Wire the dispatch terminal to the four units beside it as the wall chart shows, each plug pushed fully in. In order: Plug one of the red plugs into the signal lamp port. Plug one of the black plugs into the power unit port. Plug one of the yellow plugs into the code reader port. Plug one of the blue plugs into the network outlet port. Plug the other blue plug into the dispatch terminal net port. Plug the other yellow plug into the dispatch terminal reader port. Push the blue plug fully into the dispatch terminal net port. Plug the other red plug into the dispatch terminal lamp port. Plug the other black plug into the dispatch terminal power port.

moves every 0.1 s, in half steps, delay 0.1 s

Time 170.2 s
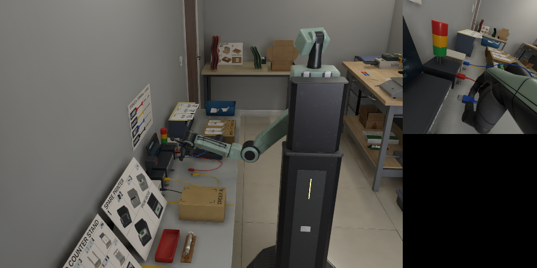C524 R464755739467594513528497596002t523540628i525570631m508554576r486551567e561715683

R477512504
R489504501
hold
hold
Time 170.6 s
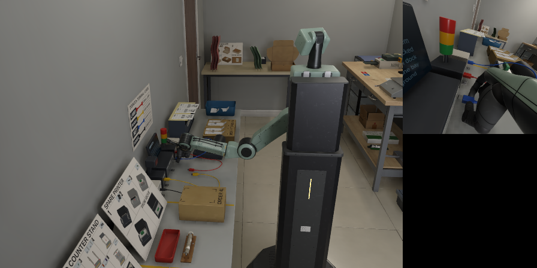C524 R460757740466593513529497596002t523540628i525570631m508554576r486551567e559712683

R500500500
Rt503520489i503479486r500501500
hold
hold
R500500500502502499500
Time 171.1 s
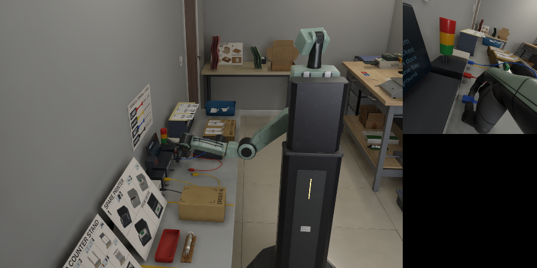C524 R460757740466593513528497596002t523540628i526569631m508554576r486552567e559712684

R496500500502504499500
R493500499
R493500499
R494500501
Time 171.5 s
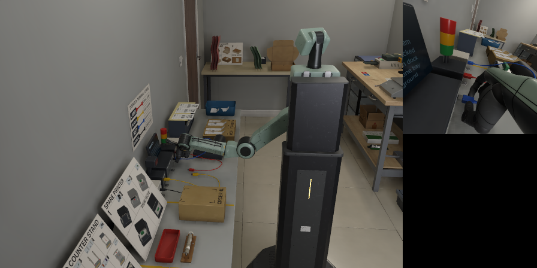C524 R459757740467593515530496595002t523540628i526569631m508554576r486552567e557710683

R492498502
R491498500
R489498501
hold
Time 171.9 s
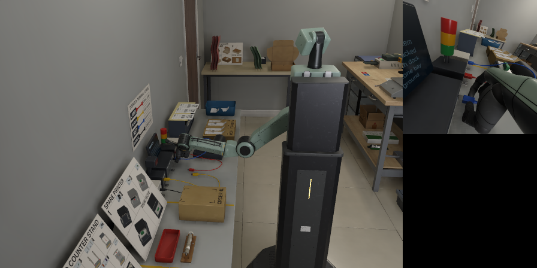C524 R459757740467593515530496595002t522540628i526569631m508554576r486552567e556709684

hold
hold
R493500499
Rt506520490i503479486
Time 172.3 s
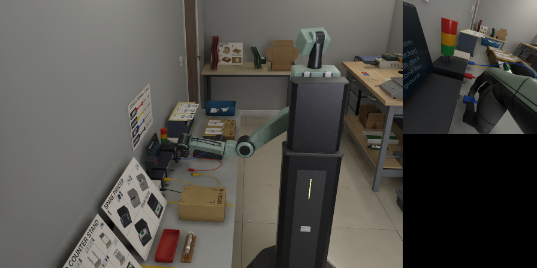C524 R459757740467593515530496595002t521540628i526569631m508554576r486552567e556709684

hold
hold
hold
hold
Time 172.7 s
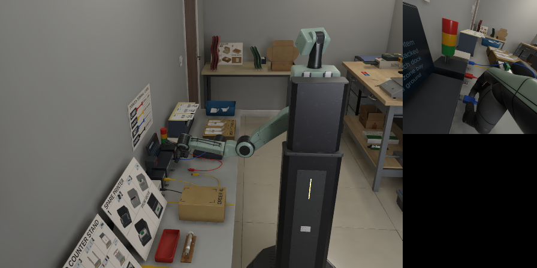C524 R458757740467593515530496595002t521540628i524569631m508554576r486552567e556709683

R507500501
R518500499
R518502499t504519490i504481488m500501499
Rt502515493i503485491m500501498r500500499
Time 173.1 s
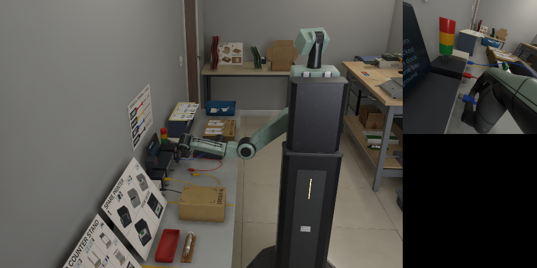C524 R461757739467593514530496595003t524540629i524569631m508554576r486552567e559712683

Rt502511495i502489493
Rt502509496i502490494
hold
R497498499m500500501r500500501
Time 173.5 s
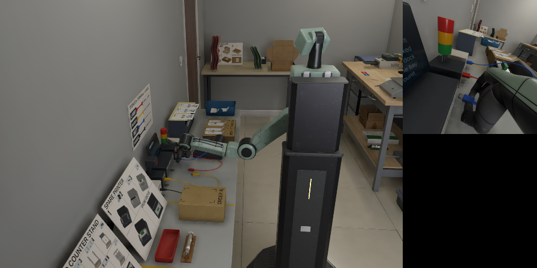C524 R461757739467593514530496595003t524539629i525569631m508555574r486552566e559712683

R495498498
hold
R499500498
hold
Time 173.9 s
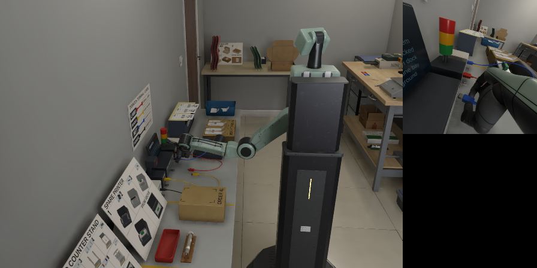C524 R460757739467593514530496595003t524539629i525569631m508555575r486552567e558711683

hold
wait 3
R500500500500490504500
R501500502502480508500
R502502504502472512500t501511496
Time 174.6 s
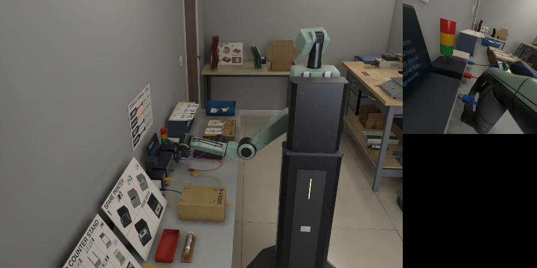C524 R460757739465593513525496597003t524539629i525569631m508555575r486552567e562715683

R502500504503468514500t500509496
R502500504503472514500t501512495i502489493
R501500502503480510500t501514494i502487492
R501500502501490506500t502516493i503485491
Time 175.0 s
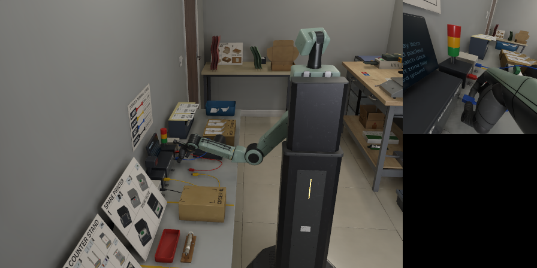C524 R460757739455589507506496600003t524539629i525569631m508555575r486552567e570722684

Rt501512495i502488493r500500499
Rt501509496i502491495
hold
Rr500500501
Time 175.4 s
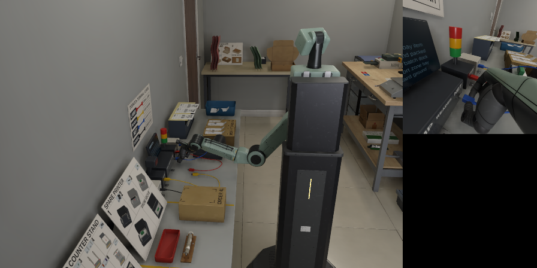C524 R460757740452588505502495600003t524539629i524569630m508555575r486552566e572724684

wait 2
R500500500
hold
R497500499
R496500500
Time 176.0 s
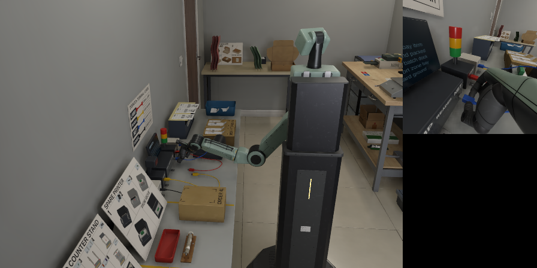C524 R460757740452588505502495600003t524539629i525569631m508555575r486552567e572724684

R496500500
R494498501
R494498501500498500500
R494500501
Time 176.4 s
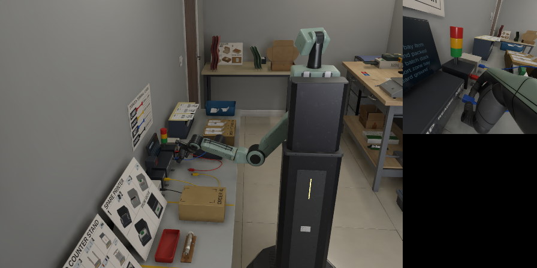C524 R458757740453588505502495600003t524539629i525569631m508555575r486552567e571723684

R493500499t501512495i502488493
R491498500t501514494i502486492
Rt502516493i503485491
Rt503518491i504483489
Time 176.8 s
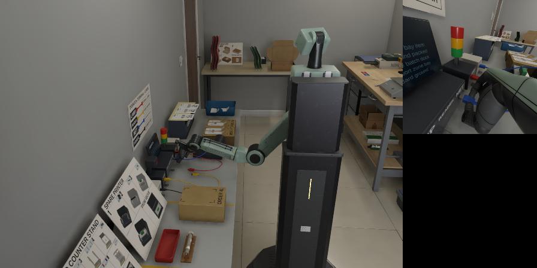C524 R458757740452588505502495600003t522539628i524569631m508555575r486552567e571723684

Rt504520490i504481487
Rt504521490i504480487
hold
Ri504480487
